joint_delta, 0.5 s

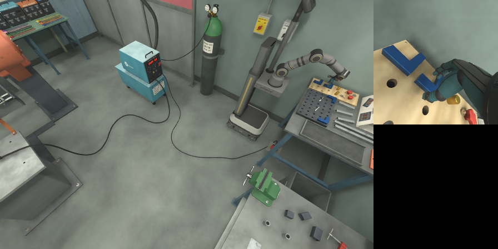R joints -14 36 5 83 39 56 -93, 494 249 237, 0 -1 -100, 1 100 -1, 49, tips 12 8 105, 18 69 106, 3 70 106. Torso joints 492. Base. Camera 150 -1578 1325, -36 43 -83, 78 62 -2

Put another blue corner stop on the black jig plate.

R509522511513515471469484t500507500i500491500m500489500 B500500500
